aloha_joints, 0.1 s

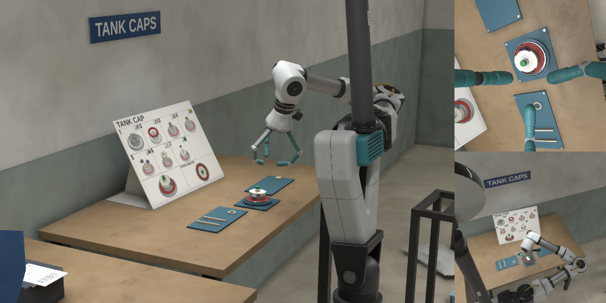R joints 91 83 -64 131 -94 99 93, 417 -336 127, 30 -11 -95, -63 73 -28, 47, tips 0 -30 167, 25 15 167, -26 15 168. Torso joints 272. Base. Camera -501 1575 731, 47 -85 -25, -87 -48 0
[1.593, 1.453, -1.121, 2.281, -1.645, 1.728, 1.627, 0.27, 0.000, -0.030, 0.167, 0.025, 0.015, 0.167, -0.026, 0.015, 0.168, 0.272, 0.000, 0.000, 0.000]

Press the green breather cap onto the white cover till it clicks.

done
